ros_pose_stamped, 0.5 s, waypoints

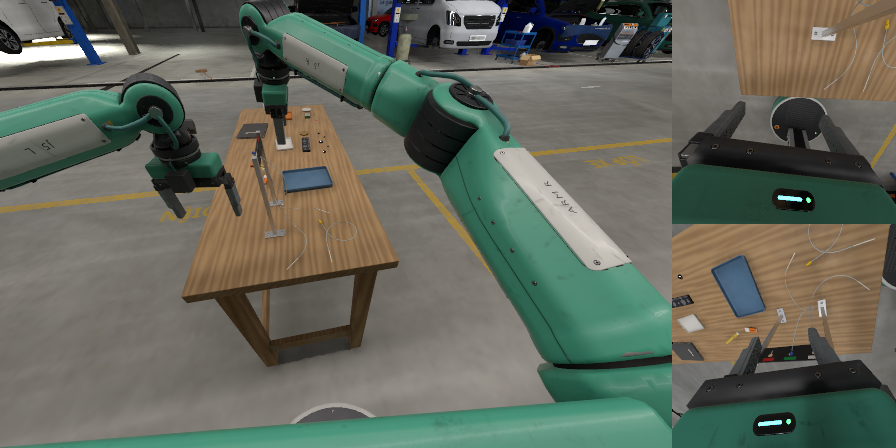R 729 100 310, 22 6 -97, -97 -4 -22, 70. L 519 245 224, 0 0 -100, 0 -100 0, 110. Camera 138 -4 536, 72 -4 -69, -6 -100 0
right_pose: {position: {x: 0.7292, y: 0.1004, z: 0.3102}, orientation: {x: -0.719, y: 0.685, z: -0.058, w: 0.098}}
right_gripper: {position: 0.0697}
left_pose: {position: {x: 0.5187, y: 0.2448, z: 0.2243}, orientation: {x: -1.000, y: -0.001, z: 0.001, w: 0.000}}
left_gripper: {position: 0.1100}

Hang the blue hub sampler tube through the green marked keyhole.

right_pose: {position: {x: 0.7294, y: 0.0960, z: 0.3141}, orientation: {x: -0.719, y: 0.685, z: -0.057, w: 0.097}}
left_pose: {position: {x: 0.5187, y: 0.2453, z: 0.2241}, orientation: {x: -1.000, y: -0.001, z: 0.001, w: 0.000}}
